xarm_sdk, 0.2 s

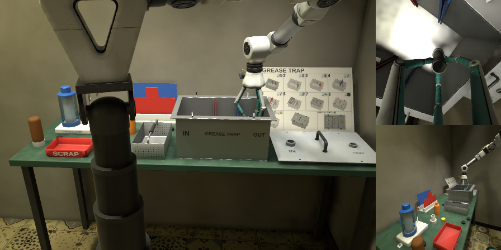R 320 -540 119, 1 -2 -100, -27 -96 2, 32, tips 0 -20 197, 20 12 198, -20 12 198. Base. Camera -801 -38 610, 90 -19 -39, -22 -98 -1
arm.set_servo_cartesian([320.0, -540.2, 118.9, 179.0, -0.7, -15.6])
arm.set_gripper_position(156)
arm.move_thumb(0.0, -20.3, 197.0)
arm.move_index(19.8, 12.2, 198.2)
arm.move_middle(-20.3, 12.3, 197.7)
base.move(0.0, 0.0, 0.0)

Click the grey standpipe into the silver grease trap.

arm.set_servo_cartesian([317.9, -541.2, 110.5, 179.1, -0.3, -15.5])
arm.set_gripper_position(185)
arm.move_thumb(0.0, 15.0, 182.6)
arm.move_index(-27.2, -15.9, 173.3)
arm.move_middle(26.0, -14.9, 173.0)
base.move(0.1, 0.0, 0.0)
